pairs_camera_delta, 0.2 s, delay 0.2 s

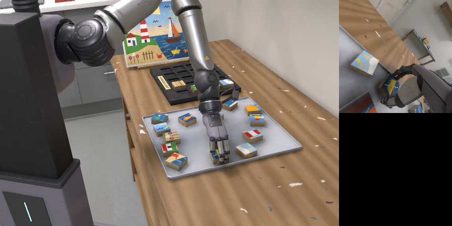R 138 110 954, 6 86 51, 14 49 -86, 52, tips 12 7 104, 20 71 105, 5 71 106, -8 34 55. Base. Camera 610, -5 -86 -51

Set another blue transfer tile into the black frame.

position x=+0 y=+1 z=+1 grip=-14 thumb thumb_x=+1 thumb_y=+8 thumb_z=+0 index index_x=+0 index_y=-7 index_z=+0 middle middle_x=+0 middle_y=-7 middle_z=+0 ring ring_x=+0 ring_y=+0 ring_z=-1
